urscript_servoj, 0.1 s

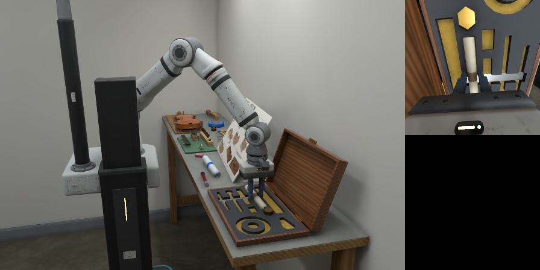R joints 128 45 95 1 40 49, -297 -453 31, 1 0 -100, -5 100 0, 27. Torso joints 551. Base. Camera -1338 -75 582, 94 -17 -29, -18 -98 -1
servoj([2.2404, 0.7932, 1.6533, 0.0104, 0.7008, 0.8480])
rq_move(193)
set_torso([0.551])
set_base([0.000, 0.000, 0.0000])

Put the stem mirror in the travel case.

servoj([2.2394, 0.7647, 1.6584, 0.0102, 0.7233, 0.8493])
rq_move(172)
set_base([0.000, 0.000, 0.0006])
